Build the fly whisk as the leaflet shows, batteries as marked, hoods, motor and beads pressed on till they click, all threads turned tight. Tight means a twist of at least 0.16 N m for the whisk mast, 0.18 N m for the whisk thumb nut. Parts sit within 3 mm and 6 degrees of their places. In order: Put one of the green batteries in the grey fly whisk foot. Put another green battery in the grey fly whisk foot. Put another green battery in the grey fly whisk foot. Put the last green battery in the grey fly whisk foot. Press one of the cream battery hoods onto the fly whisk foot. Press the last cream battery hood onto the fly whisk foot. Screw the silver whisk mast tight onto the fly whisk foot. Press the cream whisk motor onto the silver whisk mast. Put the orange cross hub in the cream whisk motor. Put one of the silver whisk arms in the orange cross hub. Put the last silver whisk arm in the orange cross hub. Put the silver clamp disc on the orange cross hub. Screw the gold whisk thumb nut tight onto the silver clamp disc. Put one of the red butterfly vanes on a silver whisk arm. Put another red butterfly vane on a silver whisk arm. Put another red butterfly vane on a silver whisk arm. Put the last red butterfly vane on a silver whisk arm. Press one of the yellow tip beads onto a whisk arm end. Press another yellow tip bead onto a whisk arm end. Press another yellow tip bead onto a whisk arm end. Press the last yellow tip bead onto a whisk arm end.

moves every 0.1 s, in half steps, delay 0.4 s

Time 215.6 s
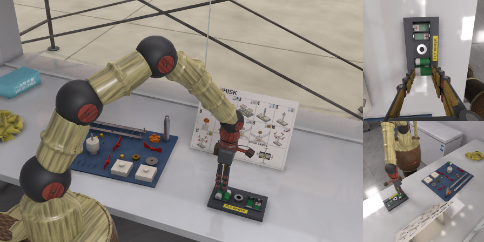C533 R555754528499600501468500405047e490610487

R561512480
R534512486
R512508495
R500502498
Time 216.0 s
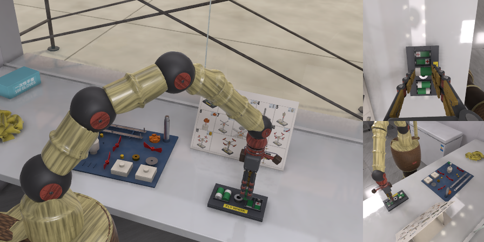C533 R576755521499600500468500405047e501620484

R498500500
hold
hold
hold
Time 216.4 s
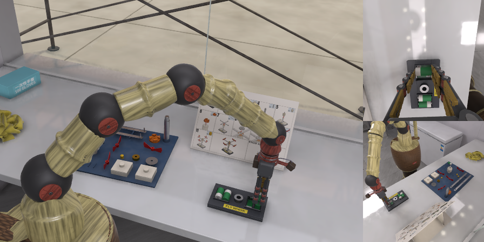C533 R586758518500600501467500406047e507626483

hold
hold
R494494499
R494494501
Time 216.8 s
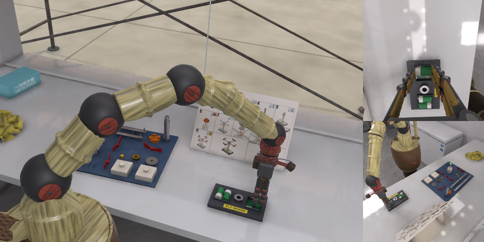C533 R586759518500600500467500406047e507626483

hold
R496496499
hold
hold
R497506497
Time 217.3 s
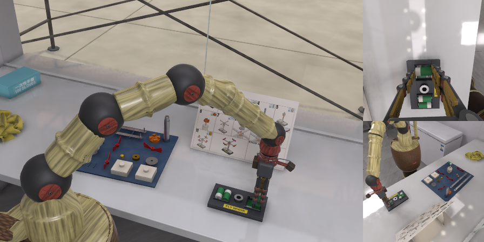C533 R586759518500600500467501406047e507626483

R497516497
R497520497
R500514500
R498510500
R496508499
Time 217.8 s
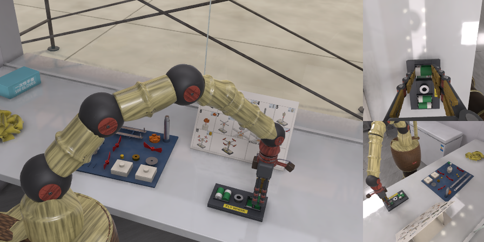C533 R585760518500600500467500406047e507626483

R496504499
hold
hold
hold
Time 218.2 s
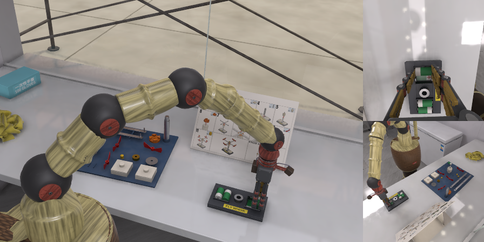C533 R585764518500600500467500406047e508629483

R499496498500500500511
hold
hold
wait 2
R496496499
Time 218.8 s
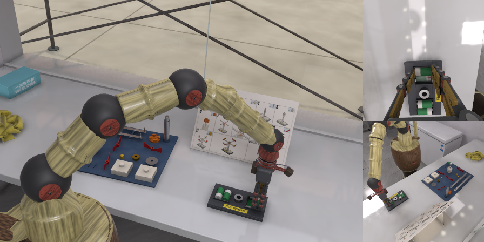C533 R585765518500600500467500406047e508630483

hold
hold
hold
hold
